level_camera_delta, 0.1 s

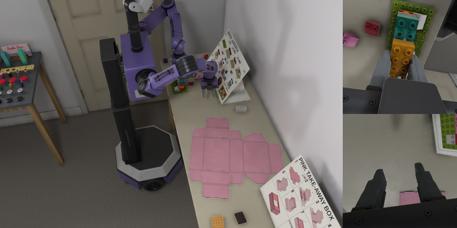R 154 1386 1398, 0 100 0, 100 0 5, 48. L -16 1356 1594, 1 100 0, -98 1 -19, 30. Base. Camera 1479, -4 74 67, 100 5 0

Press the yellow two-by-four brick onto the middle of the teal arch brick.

R501501501500500500500 L500511500500500501470 B500500500
